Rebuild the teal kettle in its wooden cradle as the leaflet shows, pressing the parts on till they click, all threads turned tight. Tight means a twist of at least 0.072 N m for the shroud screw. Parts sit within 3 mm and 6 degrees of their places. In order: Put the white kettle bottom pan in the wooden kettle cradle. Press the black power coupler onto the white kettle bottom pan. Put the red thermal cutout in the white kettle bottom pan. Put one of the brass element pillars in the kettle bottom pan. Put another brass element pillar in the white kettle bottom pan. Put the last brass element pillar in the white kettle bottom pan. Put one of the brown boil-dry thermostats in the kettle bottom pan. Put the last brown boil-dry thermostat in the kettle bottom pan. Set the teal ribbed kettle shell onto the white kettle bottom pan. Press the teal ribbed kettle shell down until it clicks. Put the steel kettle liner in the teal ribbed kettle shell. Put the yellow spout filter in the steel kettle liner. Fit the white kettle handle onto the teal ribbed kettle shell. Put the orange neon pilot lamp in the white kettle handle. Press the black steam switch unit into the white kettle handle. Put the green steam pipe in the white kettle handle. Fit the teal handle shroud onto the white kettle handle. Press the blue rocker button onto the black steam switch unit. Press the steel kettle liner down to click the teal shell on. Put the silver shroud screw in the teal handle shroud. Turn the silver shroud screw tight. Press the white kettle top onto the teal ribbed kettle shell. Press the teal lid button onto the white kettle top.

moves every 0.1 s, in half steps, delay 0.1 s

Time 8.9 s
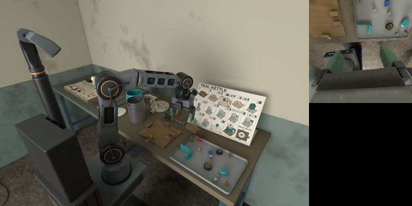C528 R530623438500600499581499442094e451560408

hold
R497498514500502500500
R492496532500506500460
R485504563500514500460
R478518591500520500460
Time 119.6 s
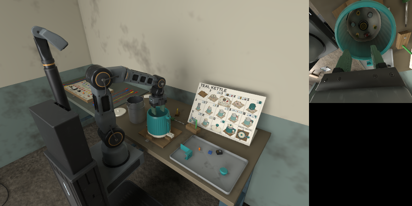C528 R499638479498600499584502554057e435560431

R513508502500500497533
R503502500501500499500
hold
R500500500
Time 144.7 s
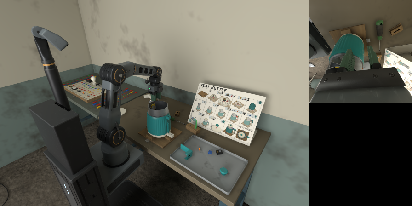C528 R496635513500600499568500573037e447562447

R500502500
hold
hold
R500494500e500494500
R501484499e500484500
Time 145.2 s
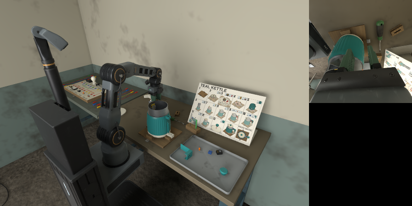C528 R496635513501600500568500573037e447562448

R501472499e500472500
R500462500e500462500
R500452500e499456499
R500444500e497454497
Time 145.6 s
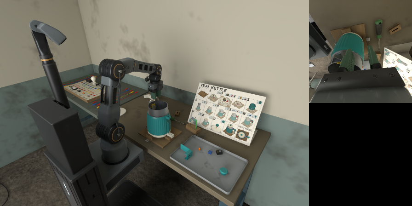C528 R496628513501600500568500573037e447557448

R500450500e499456499
R500458500e500458500
R500460500e500458500
R500458500e500458500
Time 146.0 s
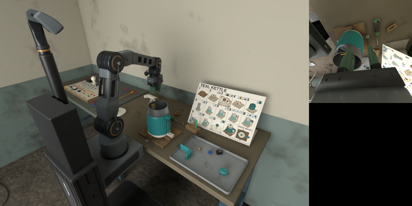C528 R496618513501600500568500573037e447548447

R500456500e500458500
R500460500e500458500
R500460500e500458500
R500458500e500458500
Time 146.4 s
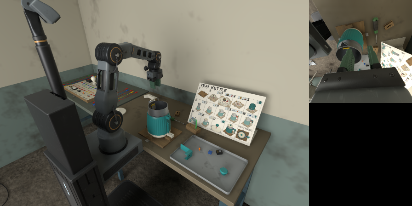C528 R496608513501600500568500573037e447536447

R500458500e500458500
R500458500e500458500
R500460500e500458500
R500460500e500458500
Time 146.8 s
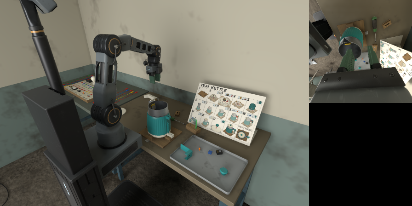C528 R496600513501600500568500573037e447530447

R500458500e500458500
R500458500e500458500
R500460500e500458500
R500466500e501458501
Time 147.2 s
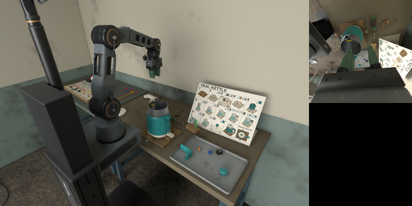C528 R496591513501600500568500573037e447521447

R500476500e503464503
R500488500e501480501
hold
hold
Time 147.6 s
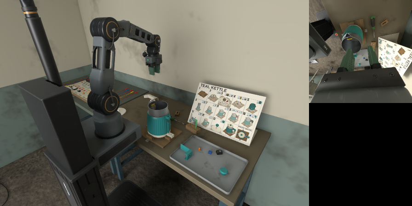C528 R496587513500600500568500573037e447514448

hold
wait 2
B500500503
B500500512
B500500526
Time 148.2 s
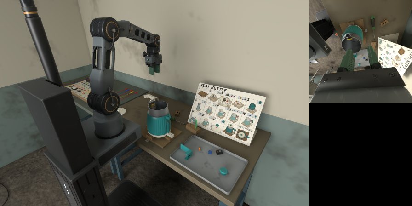C528 R495587513501600500568500573037e447514448

B500500539
B500500550
R499500501 B500500559
B500500568
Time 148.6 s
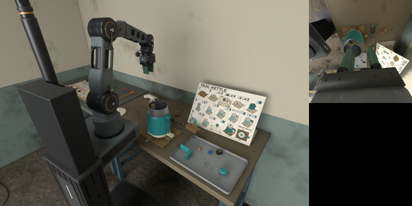C528 R481587523500600500557500582037e443514451

B500500573
B500500577
B500500579
B500500579
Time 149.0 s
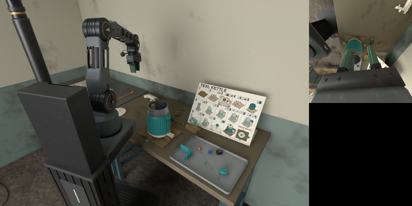C528 R460587531501600500540500592037e437514453

B500500577
B500500573
B500500566
B500500558
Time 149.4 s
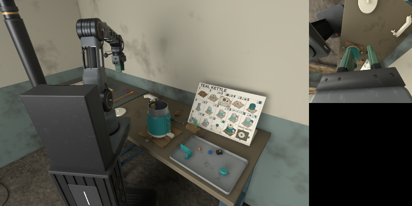C528 R434587536501600500518500598037e429514455

B500500548
B500500537
B500500525
B500500512
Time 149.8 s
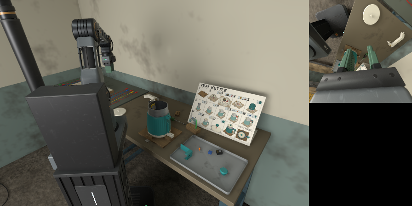C528 R418587536501600500505500600037e423514455

R503500500 B502500498
B506500483
B512500467
R503500503 B517499453
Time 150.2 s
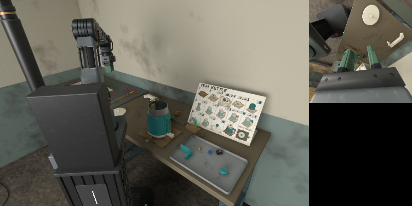C528 R420587538501600500507500600037e424514456

B521499441
B525498434
R503500500 B527498428
B528498426
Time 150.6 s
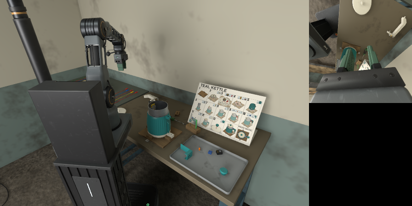C528 R442587546501600500524500597037e430514464

R501500499500502500500 B528498427
B527498430
B524498436
B521499446
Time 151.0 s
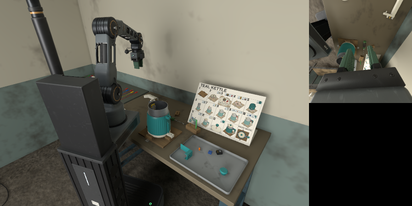C528 R470587551501600500545500589037e441514474

B517499459
B511499472
R497498500 B505500485
R496498498500498500500
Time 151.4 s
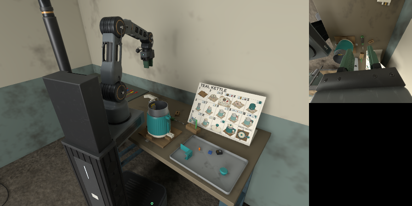C528 R485587552500600500555500583037e448514479

hold
hold
R501500501
hold
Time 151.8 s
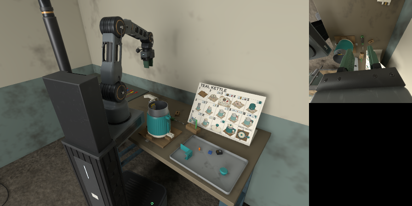C528 R485587552500600500554500584037e448514479

hold
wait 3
R500502511503516503500
R498510527505538506500
R497530547508564512500
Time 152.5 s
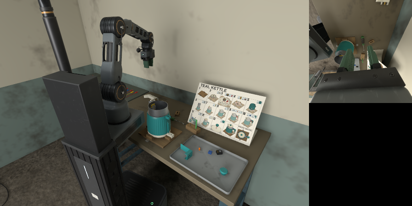C528 R485587553499600501561500579037e449514479

R496550561511582517500
R496564566509592522500
R494570568508596523500
R494572568505594526500
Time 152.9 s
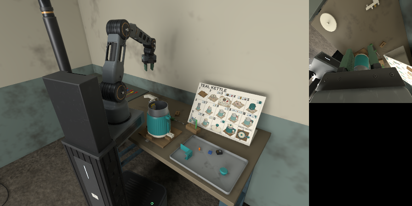C528 R484598566490599511595506531037e453517488

R496574566503594530500
R496576566500594533500
R496576569499592534500
R494578568497590538500
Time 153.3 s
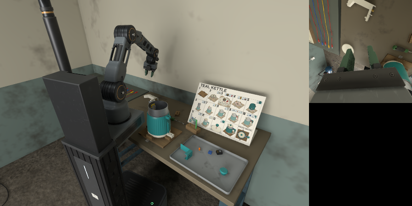C528 R483614580480596522590527464037e459525500

R494580568494590541500
R496580566493588542500
R496580569490586545500
R494582568487584548500
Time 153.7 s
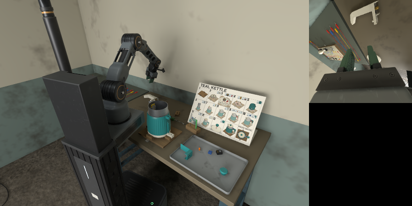C528 R482631594471590534539543419037e465537513

R494584568485584552500
R494586568484582553500
R497588568481580556500
R496592566479576557500
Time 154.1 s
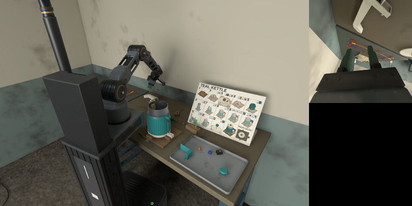C528 R481648608462582544470534411037e470555524

R496592564479570557500
R495578551483554546500
R497558532489536529500
R498532515497518514500
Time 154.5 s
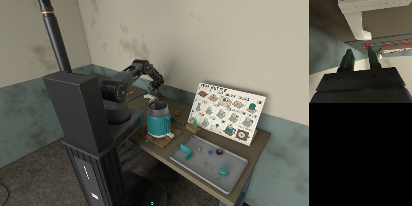C528 R481666620456573552427503432037e472580531

hold
R501500501500500500500
hold
R500500500
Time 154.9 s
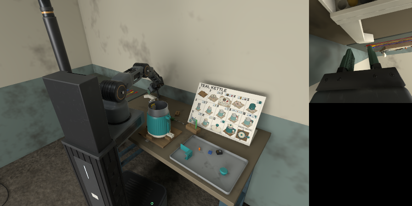C528 R481669621456572553423500436037e472585531

hold
hold
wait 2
R494524503500498500500
R490546504500496500500
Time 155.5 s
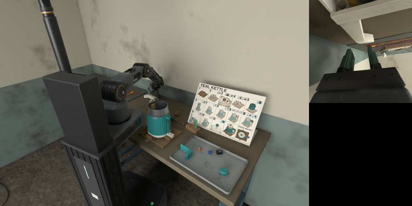C528 R481669622456572553423500436037e472585531

R491554502
R499542501
R500526500
hold
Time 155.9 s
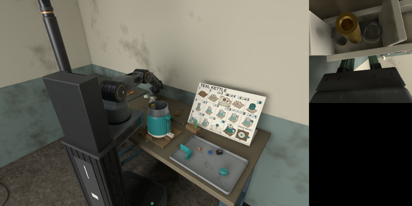C528 R479679622455572552425500434037e472596532

hold
R500500500500500500463
hold
hold
hold
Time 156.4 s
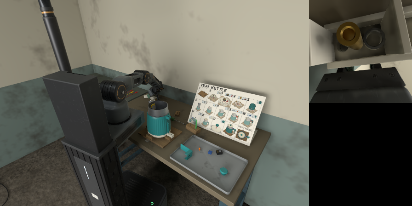C528 R479679622455572552424500434037e472598531

hold
hold
hold
hold
R501474499
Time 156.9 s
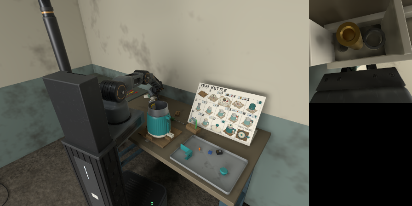C528 R479679622455572552424500434024e472598531

R503452497
R513448485
R527462467497502503500
R546456441488504508500
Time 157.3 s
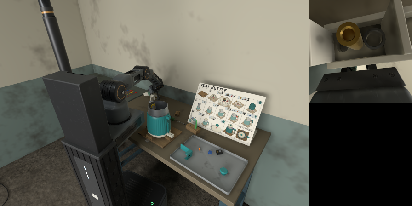C528 R480672621455572552424500435024e472588531

R559446416478508512500
R561444401470512514500
R558450395463514515500
R555454392458516517500
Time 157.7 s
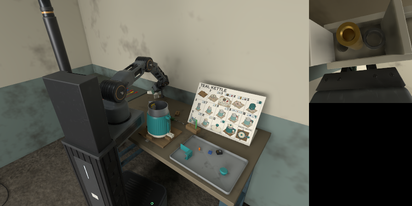C528 R491662605452575546421486440024e479572525

R554456388455518517500
R551458385453520514500
R550462383451520512500
R549464382450520511500
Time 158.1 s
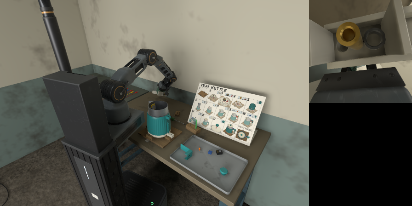C528 R502653581448581529417461460024e485559516

R549466379449522509500
R547468377449522506500
R543470376449522504500
R543474376449522501500
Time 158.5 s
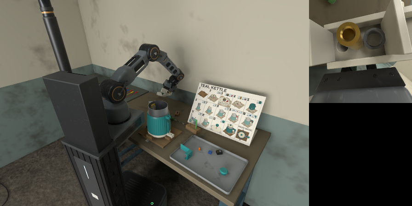C528 R512645556445583508416446490024e490551507

R542476374450522499500
R541478373453522497500
R539480371454520494500
R536482371455518493500
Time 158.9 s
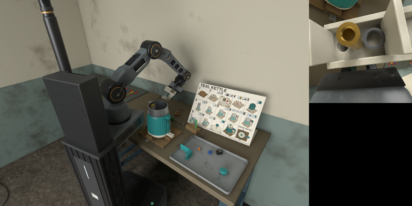C528 R520640529445583489417448522024e493546498

R536484371455518493500
R535488370455518490500
R532494370458518487500
R528500371461516487500
